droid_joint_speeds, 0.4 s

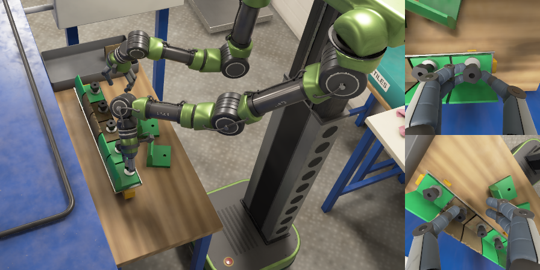R joints 22 -4 110 -14 -68 -159, 464 -400 1017, 0 0 -100, -75 67 0, 48, tips 0 -33 146, 12 33 147, -12 32 146. L joints -40 37 45 -35 -102 -61, 545 -85 968, -1 1 -100, 17 99 0, 25, tips 0 22 145, 12 -20 146, -12 -20 146. Torso joints 816. Base. Camera 900 852 2438, -35 -51 -79, -89 44 11

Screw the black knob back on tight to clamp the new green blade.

[0.00, 0.00, 0.00, 0.00, 0.00, 0.00, 0.62, 0.000, 0.000, 0.000, 0.000, 0.000, 0.000, 0.000, 0.000, 0.000, -0.04, -0.23, 0.35, -0.21, 0.39, -0.72, 0.92, 0.000, 0.000, 0.000, 0.000, 0.000, 0.000, 0.000, 0.000, 0.000, 0.000, 0.000, 0.000, 0.000]
